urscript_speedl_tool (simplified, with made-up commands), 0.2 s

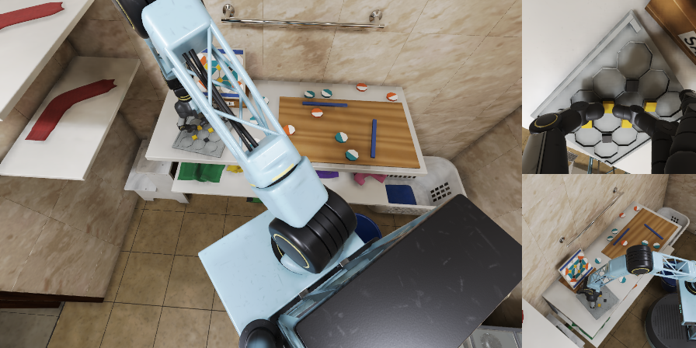R -269 826 690, 5 100 3, 86 -5 50, 11, tips 0 -19 158, 30 117 162, 0 15 161, -30 117 163. Camera 852, 0 88 48, 100 0 0

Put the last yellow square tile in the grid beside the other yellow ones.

speedl(in_tool([0.000, -0.003, 0.008, 0.00, 0.00, 0.00]), a=5)
rq_move(255)
set_thumb([0.000, 0.000, 0.000])
set_index([0.000, 0.000, 0.000])
set_middle([0.000, 0.000, 0.000])
set_ring([0.000, 0.000, 0.000])
